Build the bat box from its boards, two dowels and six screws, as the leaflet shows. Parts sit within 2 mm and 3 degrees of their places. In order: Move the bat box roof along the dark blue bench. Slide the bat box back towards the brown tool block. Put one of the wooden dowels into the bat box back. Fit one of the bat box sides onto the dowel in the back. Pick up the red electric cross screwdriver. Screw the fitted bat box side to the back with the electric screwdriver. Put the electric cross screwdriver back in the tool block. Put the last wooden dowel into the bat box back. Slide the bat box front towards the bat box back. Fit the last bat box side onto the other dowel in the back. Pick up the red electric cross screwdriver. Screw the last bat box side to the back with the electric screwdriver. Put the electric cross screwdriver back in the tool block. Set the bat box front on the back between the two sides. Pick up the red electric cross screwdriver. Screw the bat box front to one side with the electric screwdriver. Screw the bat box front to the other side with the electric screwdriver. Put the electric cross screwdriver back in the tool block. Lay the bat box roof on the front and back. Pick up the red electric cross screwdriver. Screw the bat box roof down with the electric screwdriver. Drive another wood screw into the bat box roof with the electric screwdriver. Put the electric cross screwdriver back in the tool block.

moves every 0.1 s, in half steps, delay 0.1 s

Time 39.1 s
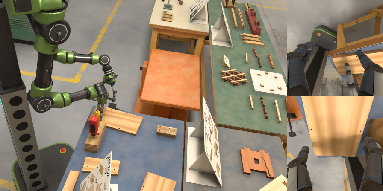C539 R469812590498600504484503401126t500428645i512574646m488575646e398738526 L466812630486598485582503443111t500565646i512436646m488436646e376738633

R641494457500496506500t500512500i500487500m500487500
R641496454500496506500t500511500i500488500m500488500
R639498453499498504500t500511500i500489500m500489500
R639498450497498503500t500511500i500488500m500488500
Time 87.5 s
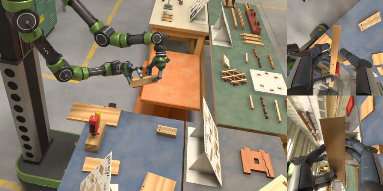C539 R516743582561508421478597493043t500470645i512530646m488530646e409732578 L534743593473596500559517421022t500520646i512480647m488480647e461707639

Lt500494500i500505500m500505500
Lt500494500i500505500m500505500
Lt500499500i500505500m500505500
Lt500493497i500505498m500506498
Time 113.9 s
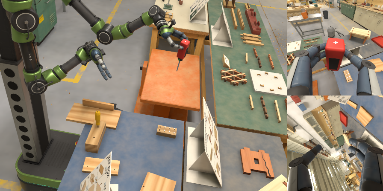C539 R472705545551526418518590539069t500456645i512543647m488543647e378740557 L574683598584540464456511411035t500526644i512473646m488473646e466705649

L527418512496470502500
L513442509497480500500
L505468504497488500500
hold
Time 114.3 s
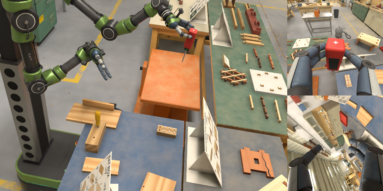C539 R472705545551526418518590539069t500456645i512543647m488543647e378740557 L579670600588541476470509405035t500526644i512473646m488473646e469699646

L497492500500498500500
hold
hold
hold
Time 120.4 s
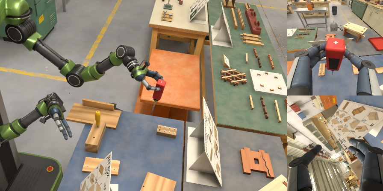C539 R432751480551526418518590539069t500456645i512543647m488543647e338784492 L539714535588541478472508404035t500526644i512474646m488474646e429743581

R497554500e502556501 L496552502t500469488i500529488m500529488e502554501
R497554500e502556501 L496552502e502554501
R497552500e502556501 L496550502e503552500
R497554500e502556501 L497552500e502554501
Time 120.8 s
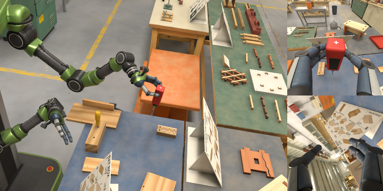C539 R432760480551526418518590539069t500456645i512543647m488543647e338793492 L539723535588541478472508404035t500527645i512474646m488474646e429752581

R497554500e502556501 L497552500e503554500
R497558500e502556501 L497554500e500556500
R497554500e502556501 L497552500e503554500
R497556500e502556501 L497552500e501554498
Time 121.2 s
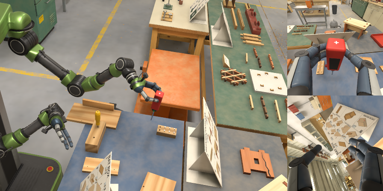C539 R432769480551526418518590539069t500456645i512543647m488543647e338802492 L539732535588541478472508404035t500527645i512474646m488474646e429761581

R497554500e502556501 L497554500e501554498
R497556500e502556501 L497554500e500554500
R497554500e502556501 L497554500e500554500
R497554500e502556501 L497550500e503554500
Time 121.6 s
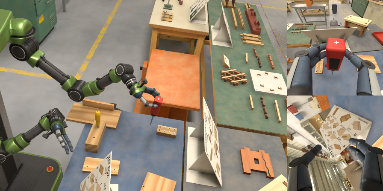C539 R432778480551526418518590539069t500456645i512543647m488543647e338811492 L539742535588541478472508404035t500527645i512474646m488474646e429770581

R497554500e503556503 L497552500e503554500
R497554500e503556503 L496552499e503554500
R499554502e503556503 L496552499e501554498
R499554502e503556503 L496550502e501554498
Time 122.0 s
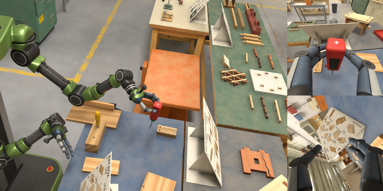C539 R432787480551526418518590539069t500456645i512543647m488543647e338820492 L539751535588541478472508404035t500527645i512474646m488474646e429779581

R497554500e502556501 L496552502e502554501
R497554500e502556501 L496552502e502554501
R497552500e502556501 L497550500e503552500
R497546500e505556504 L497544500e504550498
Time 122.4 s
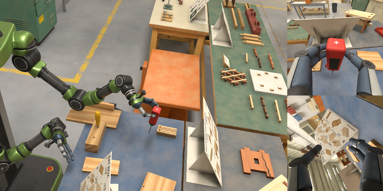C539 R432796480551526418518590539069t500456645i512543647m488543647e338829492 L539759536588541478472508404035t500527645i512474646m488474646e429789581

R497538500e507552504 L497536500e507544498
R497530500e506542502 L497528500e506534500
R500520500e503526503 L497518500e503522500
Re502514501
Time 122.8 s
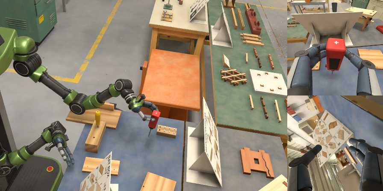C539 R432801480551526418518590539069t500456645i512543647m488543647e339836492 L539765535588541478472508404035t500527645i512474646m488474646e430795581

R497504500
R497502500
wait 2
L503496505500498500500
L512496513498494499500
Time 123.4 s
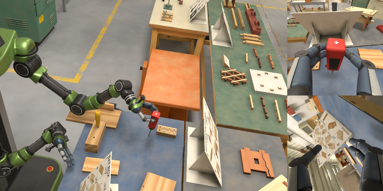C539 R432802480551526418518590539069t500456645i512543647m488543647e339837492 L539766535588541478472508404035t500527645i512474646m488474646e430795581

L532492527498486496500
L550490540497480495500
L571486555496472492500
L586484568495466490500
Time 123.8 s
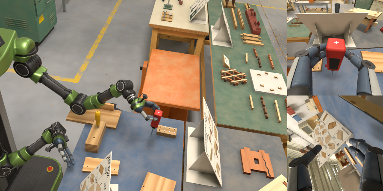C539 R432802480551526418518590539069t500456645i512543647m488543647e339837492 L545765540590539484479508402035t500527645i512475646m488475646e432793582

L596480576493462489500
L597480580492460488500
L596480579492462488500
L593484573493462489500
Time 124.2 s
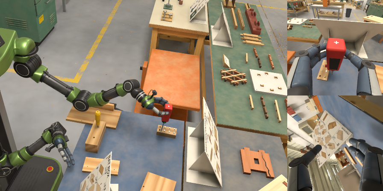C539 R432802480551526418518590539069t500456645i512543647m488543647e339837492 L561762553594534502500505400035t500527645i512475646m488475646e436786584

L579494564495468490500
L562504550496474492500
L540516534498484493500
L520520520498490496500
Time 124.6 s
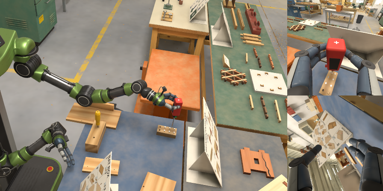C539 R432802480551526418518590539069t500456645i512543647m488543647e339837492 L574762563594530517518501402035t500527645i512475646m488475646e440778585

L506520508
L500514503
hold
hold
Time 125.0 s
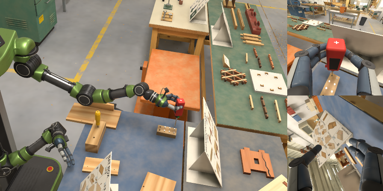C539 R432802481551526418518590539069t500456645i512543647m488543647e339837492 L576765565594529520521501402035t500527645i512475646m488475646e440779585

hold
L496498499
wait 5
L499500502
L500504503
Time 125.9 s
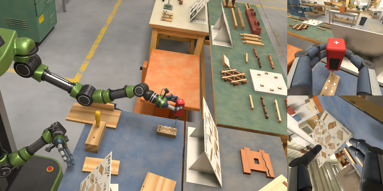C539 R432802480551526418518590539069t500456645i512543647m488543647e339837492 L576766565594529520521501402035t500527645i512475646m488475646e440779585

L500508503t500467486m500528489
L500508503
hold
hold
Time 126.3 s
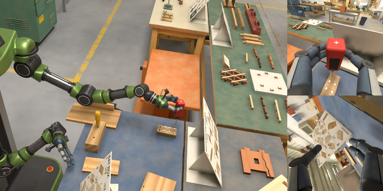C539 R432802481551526418518590539069t500456645i512543647m488543647e339837492 L576768565594529520521501402035t500527645i512475646m488475646e440779586

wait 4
L498496499
hold
L497494497
hold
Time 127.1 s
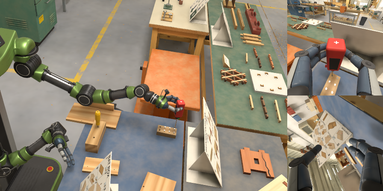C539 R432802481551526418518590539069t500456645i512543647m488543647e339837492 L577768565594529520521501402035t500527645i512475646m488475646e440779586

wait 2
L496500499
L494502498
L494506498
L494508498
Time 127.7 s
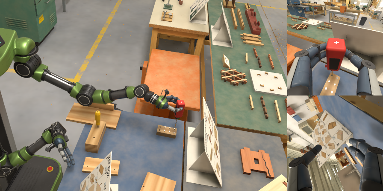C539 R432802481551526418518590539069t500456645i512543647m488543647e339837492 L576769565594529520521501402035t500527645i512475646m488475646e439780585

L496508499
L496506499
L497506500499500502500
hold
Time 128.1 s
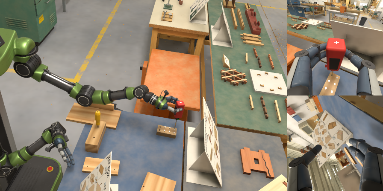C539 R432802480551526418518590539069t500456645i512543647m488543647e339837492 L576769565594529520521500402035t500527645i512475646m488475646e439780585

hold
hold
hold
hold
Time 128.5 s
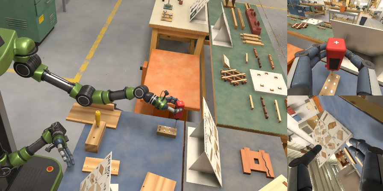C539 R432802480551526418518590539069t500456645i512543647m488543647e339837492 L576770565594529520521500402035t500527645i512475646m488474646e439780585

hold
hold
L498502499500500500500
hold
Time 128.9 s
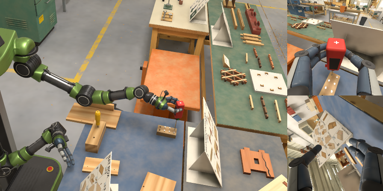C539 R432802480551526418518590539069t500456645i512543647m488543647e339837492 L576770565594529520521500402035t500527645i512475646m488475646e439780585

hold
L497502500
hold
hold
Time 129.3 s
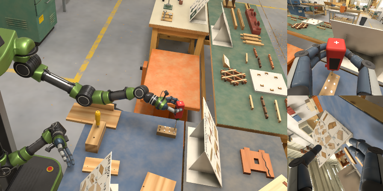C539 R432802480551526418518590539069t500456645i512543647m488543647e339837492 L576770565594529520521500402035t500527645i512475646m488475646e439780585

R503500500503498497500t500507500i500493500m500493500 L497498500
R507498498507496495500t500512500i500488500m500488500 L497494500
R517498499515494489500t500512500i500488500m500488500 L498484499
R524498499520490483500t500511500i500489500m500489500 L498470499
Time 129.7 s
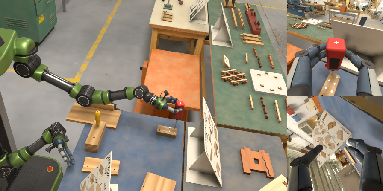C539 R433802480552526419519589541053t500464645i512535647m488535647e339837493 L576770565593529520521500402035t500527645i512475646m488475646e439780585

R534496500528488476500t500509498i500493499m500493499 L497452500
R538494501532486472500t500503500i500497500m500497500 L496438502
R541492501536484470500t500508498i500493499m500493499 L497434516501498498500
R544492503534484469500t500518494i500486496m500485496 L500436534504496498500
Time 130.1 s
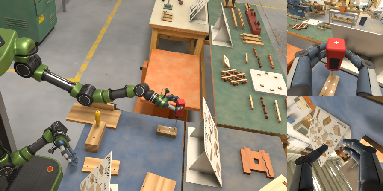C539 R439802481561531427526579555037t500473645i512527646m488527646e342837494 L576763565593530520521500402035t500527645i512475646m488475646e441777585

R545490506536486467500t500503500i500497500m500497500 L503446568508492496500
R543490508536488467500t500492502i500505501m500505501 L505458596512490495500
R542488509537488466500t500489504 L504468622516486493500
R541486511537488466500t500494502i500504501 L503476636519486493500
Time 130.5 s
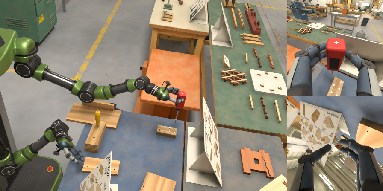C539 R447801482572533439534561572029t500477644i512523646m488523646e346836496 L577755576593527525525504403035t500527645i512475646m488475646e442775590

R541484511537490466500 L498482645521484494500
R541482511537492466500 L495486648522482495500
R539480512537492466500 L491486647522482495500
R538480514537494466500 L488490647521480497500
